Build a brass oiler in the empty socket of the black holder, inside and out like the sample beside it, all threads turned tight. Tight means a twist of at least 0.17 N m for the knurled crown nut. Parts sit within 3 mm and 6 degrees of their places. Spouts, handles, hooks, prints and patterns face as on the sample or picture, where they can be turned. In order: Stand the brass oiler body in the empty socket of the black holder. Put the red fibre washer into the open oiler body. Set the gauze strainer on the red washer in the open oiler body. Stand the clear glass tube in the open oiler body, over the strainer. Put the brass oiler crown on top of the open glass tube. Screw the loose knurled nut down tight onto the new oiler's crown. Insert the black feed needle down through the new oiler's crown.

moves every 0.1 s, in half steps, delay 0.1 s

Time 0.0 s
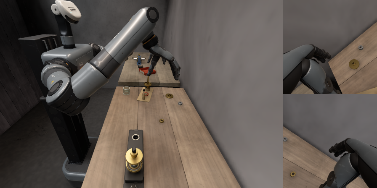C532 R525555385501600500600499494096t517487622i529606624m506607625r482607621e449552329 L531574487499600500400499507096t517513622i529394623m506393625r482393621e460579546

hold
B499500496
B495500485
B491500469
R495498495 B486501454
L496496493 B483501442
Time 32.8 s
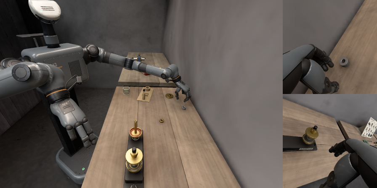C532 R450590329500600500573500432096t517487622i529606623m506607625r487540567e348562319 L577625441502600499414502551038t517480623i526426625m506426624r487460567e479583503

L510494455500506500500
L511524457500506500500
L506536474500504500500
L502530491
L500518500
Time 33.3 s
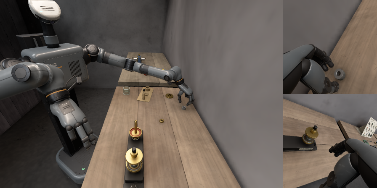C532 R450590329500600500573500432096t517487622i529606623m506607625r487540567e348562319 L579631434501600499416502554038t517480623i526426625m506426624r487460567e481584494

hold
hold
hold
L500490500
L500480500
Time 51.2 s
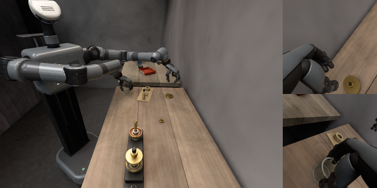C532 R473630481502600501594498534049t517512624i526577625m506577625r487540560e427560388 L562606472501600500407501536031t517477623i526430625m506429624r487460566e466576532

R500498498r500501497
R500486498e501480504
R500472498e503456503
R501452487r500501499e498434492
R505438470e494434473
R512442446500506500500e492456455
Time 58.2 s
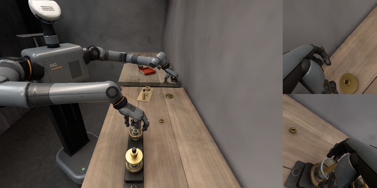C532 R497610362503600500598497478063t517507624i527586625m506586625r487541564e391549330 L562616472501600500402501522022t517480608i526427609m506456575r487460566e465581531

R498432498 L500530500500486500500t500500499i500503499m500500499r500500499
R486426493r500500501 L500528500500488500500t500500499i500501500m500500501r500500501
R474430483500502500500r500500501 L498528500500488500500i500501500m500500501
R456452469500512500500 L498526498t500498500i500503499m500500499r500500499
R441476458500524502500 L498526500t500500501i500501500m500500499r500501500
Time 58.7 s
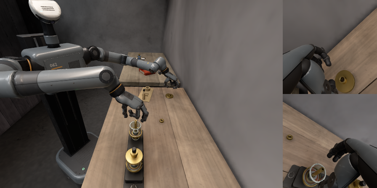C532 R493594359503600500597497477063t517507624i527586625m506586625r487540566e384542327 L562624472501600500401501511021t517480607i526430609m506456575r487460567e464585530

R429492449500528502500 L500528500t500498500i500502499r500500499
R420494445500528502500e426478480 L500530500t500499500i500498500m500500501r500500501
R417496441500528502500e423478485 L500526500
R417496441500528502500 L498520500
R415498442501528504500 L498516500
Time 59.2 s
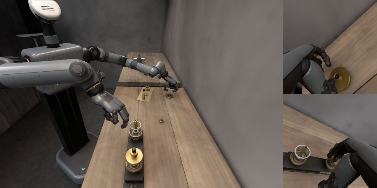C532 R472591344502600500588498452063t517507624i527586625m506586625r487540567e364537323 L562631472501600500401501512018t517478607i526430608m506456575r487460567e463588529

R417496443501526504500 L500512500
R426496447500524502500 L502508500
R436496453500522502500 L500504500
R454498468500516502500
R471500482500508502500
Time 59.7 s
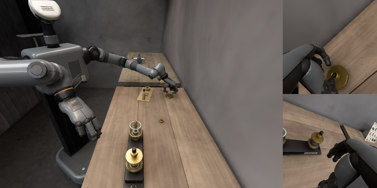C532 R451590330501600500574499433063t517507624i527586625m506586625r487540567e346535323 L562633472501600500401501512019t517478607i526429608m506456575r487460567e463589529

R488500491500504502500
hold
hold
L500500500
L500500500
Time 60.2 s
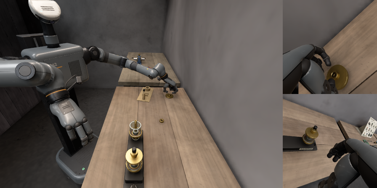C532 R450591329500600500573500432063t517507624i527586625m506586625r487540567e345535323 L562634472501600500401501512019t517478607i526429608m506456575r487460567e463589529

L500504500
L502510500
L502520500
L502524500
L500522500
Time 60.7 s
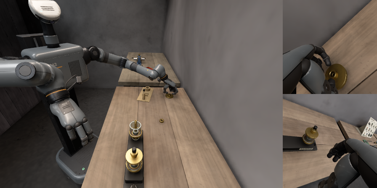C532 R450590329500600500573500432063t517507624i527586625m506586625r487540567e345535323 L562637472501600500401501512019t517478607i526429608m506456575r487460567e463590528

L500514500
hold
hold
Lt500497500i500502500
Lt500495500i500504500
Li500504500
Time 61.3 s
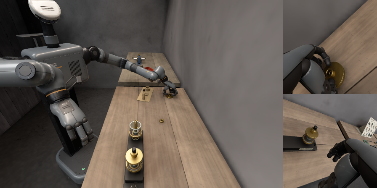C532 R450590329500600500573500432063t517507624i527586625m506586625r487540567e345535323 L562639472501600500401501512014t517475608i526432608m506456575r487460567e463591528

Li500504500
Li500504500
Lt500499500i500504500
Lt500498500i500504500
Lt500497500i500504500
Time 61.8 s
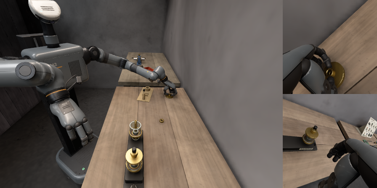C532 R450590329500600500573500432063t517507624i527586625m506586625r487540567e345535323 L562639472501600500401501512009t517472608i525438609m506456575r487460567e463591528

Lt500501500i500500501
Lt500499499i500502499m500500499r500500499
Lt501496498i500504498m500500497r500500497
Lt501494498i500506497
Lm500500497r500500497
Lt500493498i499506497m500500497r500500497
Lm500500497r500500497
Lt501493498m500500497r500500497
Lm500500497r500500497
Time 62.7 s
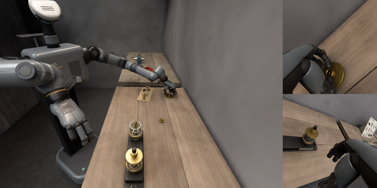C532 R450590329500600500573500432063t517507624i527586625m506586625r487540567e345535323 L562639472501600500401501512007t517471607i525439608m506456570r487460562e463591528

L500498500
L500488500m500500497r500499497
L498470500
L497442497m500500497e507472511
L493424489m500499498r500499499
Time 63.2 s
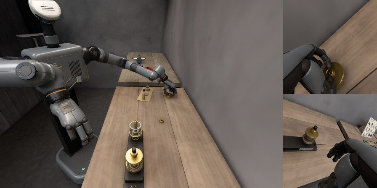C532 R450591329500600500573500432063t517507624i527586625m506586625r487540567e345535323 L562635472501600500401501511007t517471607i525439609m506456566r487459557e463588529

L484428473500506500500
L473446455500512500500
L462458435500516500500
L455466420500518500500
L449470413500518500500
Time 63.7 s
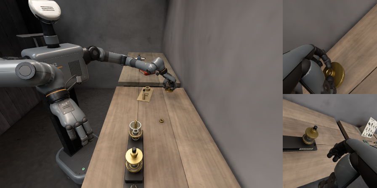C532 R450590329500600500573500432063t517507624i527586625m506586625r487540567e345535323 L555619461502600500402502521007t517471607i525439609m506455564r487458557e466584528

L448468409500520500500
L448468409500520502500
L448468409500520502500
L446468410500522500500
L448466409498520500500e524498460
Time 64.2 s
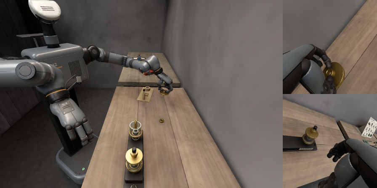C532 R450590329500600500573500432063t517507624i527586625m506586625r487540567e345535323 L541611436501600500408501539007t517471607i525439609m506455564r487458557e471586519

L448466409498520500500
L448468409500520500500
L448468409500520500500
L448466409500520500500
L449468411498520500500
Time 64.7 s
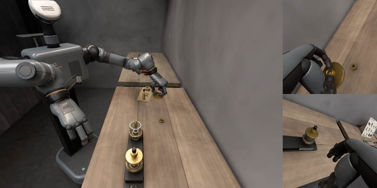C532 R450591329500600500573500432063t517507624i527586625m506586625r487540567e345535323 L526602411502600500417501556007t517471607i525439609m506455564r487458557e478585504

L447468412498522500500
L446468410500522500500
L448466409500520500500
L448468409498520502500
L446468410498520500500
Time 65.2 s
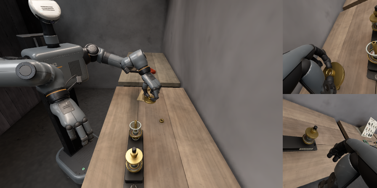C532 R450591329500600500573500432063t517507624i527586625m506586625r487540567e345535323 L511592384501600500431501572007t517471607i525439609m506455564r487458557e482582484

L449468413500520500500
L452472417500520500500e500472430
L456490426498518500500
L466512440498514500500
L479546464
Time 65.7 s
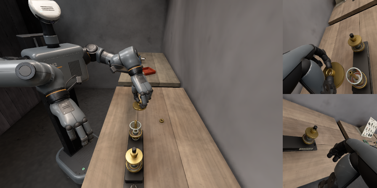C532 R449591329500600500573500432063t517507624i527586625m506586625r487540567e345535323 L498589362501600500444501583007t517471607i525439609m506455564r487458557e481578466

L491570488
L500564498
L500540500
L500518502
R498500500 L498504500
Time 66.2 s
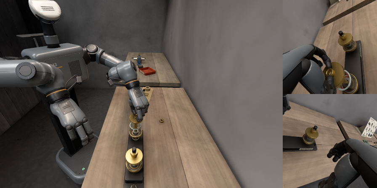C532 R450590329500600500573500432063t517507624i527586625m506586625r487540567e345535323 L497602361501600499445501583007t517471607i525439609m506455564r487458557e480584467

hold
hold
hold
hold
L498506502497500497500
L498510502497500495500
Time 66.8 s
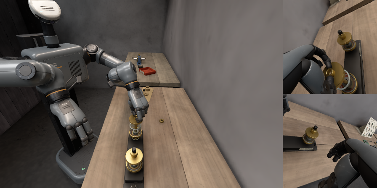C532 R450591329500600500573500432063t517507624i527586625m506586625r487540567e345535323 L497602361502600498445502583007t517471607i525439609m506455564r487458557e479585468

L498510502497500497500
L498504500
L500504500
L500504500
L500506500
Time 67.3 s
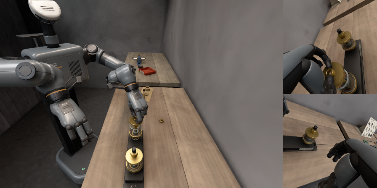C532 R450591329500600500573500432063t517507624i527586625m506586625r487540567e345535323 L497604361503600497445504583007t517471607i525439609m506455564r487458557e479586469

L500508500
L500514500
L498518500t503494498i500507496m500500499r500499500
L500522500
L500524500
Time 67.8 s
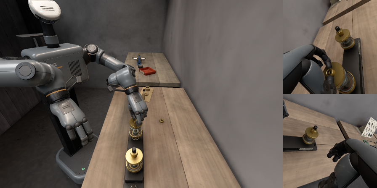C532 R450591329500600500573500432063t517507624i527586625m506586625r487540567e345535323 L497609361503600497445504583008t518471607i525439608m506455563r486457557e478588469

L500520500
L498514500
hold
hold
hold
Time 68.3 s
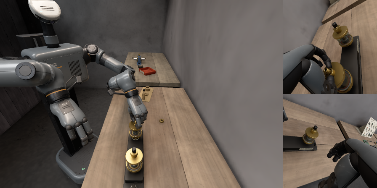C532 R450591329500600500573500432063t517507624i527586625m506586625r487540567e345535323 L497612361503600497445504583007t518471607i525439608m506455563r486457557e478589470

hold
Lt500497499i499504498
L500502502t500499500i500501500
L500502502500498500500t500501500i500499500
Lt500502500i500498500
Lt500503501i500498500
L502500500t500504501i500497500
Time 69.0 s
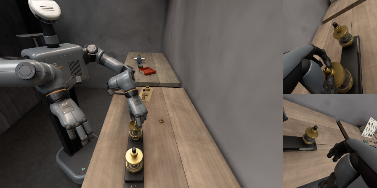C532 R450591329500600500573500432063t517507624i527586625m506586625r487540567e345535323 L497612361503600497444504583010t518472607i525437609m506455563r486457557e478590470

L500498500500498500500t500506501i501495500m500501504r500501504
L500496500t500506501m500502507r500501505
L500486500t499504500m500501509r500501505
L500472500t499501500r500501505
L500452500t499498499m500499505r500501504e511472493
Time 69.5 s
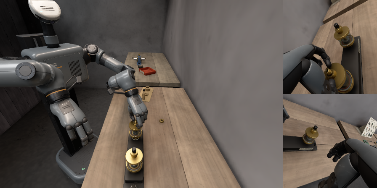C532 R450591329500600500573500432063t517507624i527586625m506586625r487540567e345535323 L497608361503600497443504582018t517479608i526432609m506457572r487459563e478588469

L500438500r500501504
L498446500t500498500
L498464500m500500501
L500482500
hold
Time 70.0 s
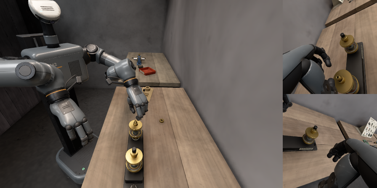C532 R450591329500600500573500432063t517507624i527586625m506586625r487540567e345535323 L497597361503600497443504582016t517476608i526432609m506456575r487459566e480583467

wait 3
Li500499501
Lt500502504i500496506m500500504
Lt500512512i501484514m500495522
Lt500525515i502471514m500471543
Lt500530510i502472508m500448543
Lt500525503i502479501m500447527
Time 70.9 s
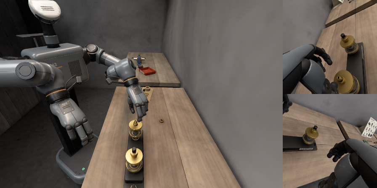C532 R450591329500600500573500432063t517507624i527586625m506586625r487540567e345535323 L497597361503600497443504582064t517499623i528403625m506432617r487459566e480583467

Lm500462507
Lt500506499m500482500
hold
Lm500497500
R498500498 L500498502
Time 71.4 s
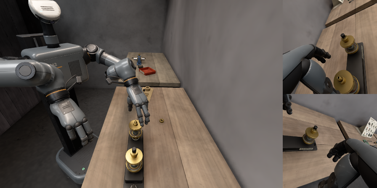C532 R450591329500600500573500432063t517507624i527586625m506586625r487540567e345535323 L497597361503600497443504582096t517513622i529394623m506393625r487459566e480583467

R492500494500502500500 L500492502
R486500485500506500500 L500482502
R472500467500510500500 L506466507
R458500452500514500500 L513458513t500498501i499507502m500503500
R447498440500520500500 L527470527500494500500t500492502i499512502m500508500
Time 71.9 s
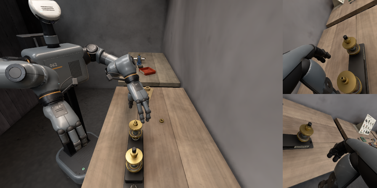C532 R444591322500600500568500426063t517507624i527586625m506586625r487540567e338535324 L499591362503600497443504582096t517513622i529395624m506393625r487459566e481580468

R442498433500522500500 L538490539500488500500t500489502i499515501m500512500
R447500438498520500500 L550506548500486500500t500487501i499511500m500512500
R453500447498518502500 L558516556500486502500i499509499m500512500
R467500462500512502500 L561522560500484502500i499510500m500512500
R481500478500508500500 L561522560502484502500i499511500m500512500
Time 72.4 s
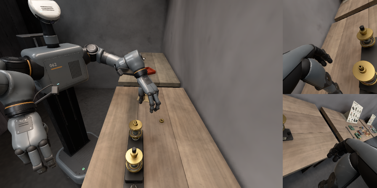C532 R430591306500600500554500416063t517507624i527586625m506586625r487540567e327535328 L514593377503600498432504573065t517497625i527417625m506414625r487459566e482581478

R491500490 L560520558502484502500t500497498i499512500m500512500
L560520558500484500500t500492500i500505500m500512500e501500541
L561520560500486500500t500489500i500505500m500505500
L559522558500486500500t500489500m500504500
L553536551502486502500t500490500
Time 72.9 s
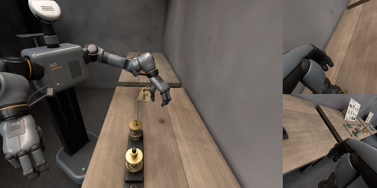C532 R430590306500600500553500415063t517507624i527586625m506586625r487540567e327535328 L530599393502600498422502563043t517486624i526427625m506426625r487459566e482583489

L544550541502488502500t500499500i500503500m500503500
L527568527500492500500t500496499i500504499m500504499r500500498
L511580512t500496500i500500499m500501500r500501500
L502586502t500495500i500501500m500501500
L500584500t500498500i500498500m500498500r500500501
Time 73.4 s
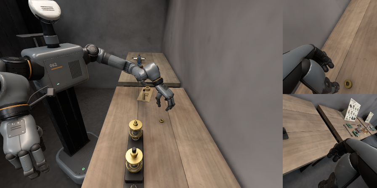C532 R430590306500600500553500415063t517507624i527586625m506586625r487540567e327535328 L535617398501600499419502559035t517480624i526429624m506429625r487460566e479590494

L500574500
L500560500
L498540500e495508503
L498524500
L500510500
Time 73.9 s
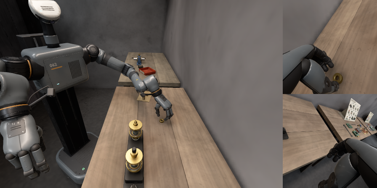C532 R430590306500600500553500415063t517507624i527586625m506586625r487540567e327535328 L535632398501600499419502559036t517479623i526428624m506427624r487460566e476594494

L500504500
hold
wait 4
L502498502
hold
hold
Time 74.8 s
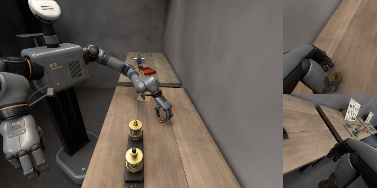C532 R430591306500600500553500415063t517507624i527586625m506586625r487540567e327535328 L536632398501600499419502559036t517479623i526428624m506427624r487460566e476594494

hold
L498504500
L498510498
L498518498
L500522500
L500520500
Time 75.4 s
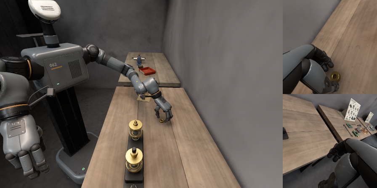C532 R430591306500600500553500415063t517507624i527586625m506586625r487540567e327535328 L535636398501600499419502559036t517479623i526428624m506427624r487460566e475596494

L500514498
hold
L498502500
Lt500497500i500501500m500502500
Lt500495500i500504500m500504500
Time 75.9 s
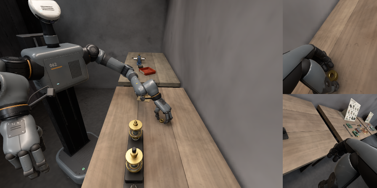C532 R430591306500600500553500415063t517507624i527586625m506586625r487540567e327535328 L535637398501600499419502559034t517478623i526428624m506428624r487460566e475596494

Lm500504500
Lt500496500i500504500m500504500
Lt500496500i500503500m500504500
Lt500496500i500503500m500504500
Lt500496500i500503500m500504500
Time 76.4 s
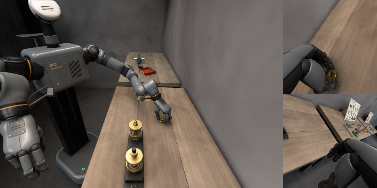C532 R429591306500600500553500415063t517507624i527586625m506586625r487540567e327535328 L535637398501600499419502559023t517473624i525433624m506434624r487460566e475596494

Lt500501500i500501500m500504500
Lt500499500i500499500m500501500
Lt500494499i500501500r500500499
Lt501490498i500503500m500502499r500500497
Lt500494499i500502500m500502499
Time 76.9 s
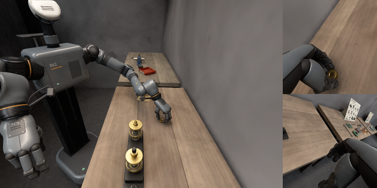C532 R430591306500600500553500415063t517507624i527586625m506586625r487540567e327535328 L535637398501600499419502559021t517471624i525433625m506435625r487460565e475596494

Li500503499m500503499r500500497
Lt500495499r500500497
Li500503499
Lr500500497
Lm500504499r500499498
L500502500r500499498
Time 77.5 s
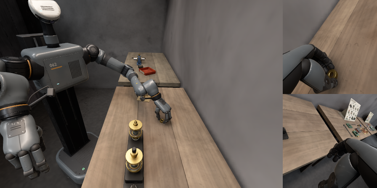C532 R430591306500600500553500415063t517507624i527586625m506586625r487540567e327535328 L535637398501600499419502559021t517472624i525434624m506435625r487459560e475596494

hold
Lt501494498i500503499r500499499
Lt501493498i500504499r500499499
Lr500499498
hold
L500496500
L500482500
L502456500
L500428500
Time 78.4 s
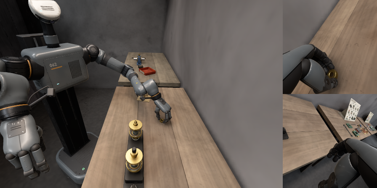C532 R430591305500600500553500415063t517507624i527586625m506586625r487540567e327535328 L535633398501600499419502559021t517472623i525434624m506435625r486457557e476595494

L500406500
L498396500
L497390497
L492392494e522454487
L476408477500502500500
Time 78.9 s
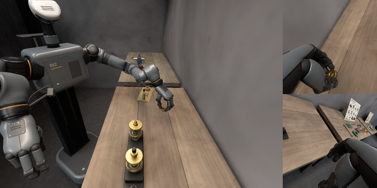C532 R430591306500600500553500415063t517507624i527586625m506586625r487540567e327535328 L534605397502600499419502559021t517472623i525434624m506435625r486457557e481585492

L450434454500504500500
L431458434500506500500
L425472425502506500500
L423480425
L421480426500504500500
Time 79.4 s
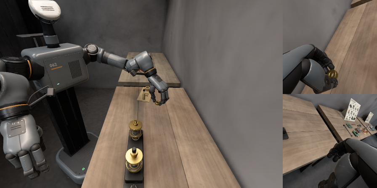C532 R430591305500600500553500415063t517507624i527586625m506586625r487540567e327535328 L517593380502600500422502562021t517472623i525434624m506435625r486457557e482581478

L421480426498506500500
L421482426498508500500e493484436
L431500434500506500500
L447530449t500493499m500504498r500500499
L466546469500502502500
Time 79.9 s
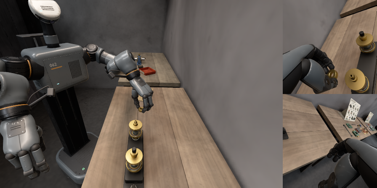C532 R429591305500600500553500415063t517507624i527586625m506586625r487540567e327535328 L499592363502600499425502566020t517472623i525434624m506435625r486457557e480580463

L487540487
L500526498
L500512502
hold
hold
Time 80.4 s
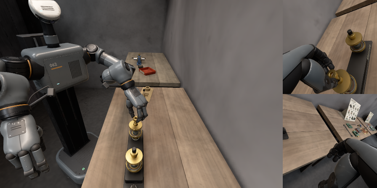C532 R430591306500600500553500415063t517507624i527586625m506586625r487540567e327535328 L496599360501600499425501566020t517472624i525434624m506436624r486457556e479583463

hold
hold
hold
L500498502
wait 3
L500502500
L500504500500500502500
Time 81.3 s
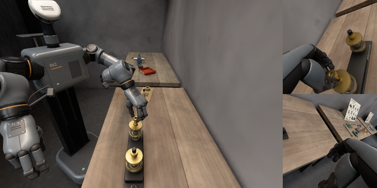C532 R430591305500600500553500415063t517507624i527586625m506586625r487540567e327535328 L496599360501600499425501566020t517472624i525434624m506436624r486457556e479583463

L500506502501500504500
L498506502501500504500
L498506500
L500504500
L500504500
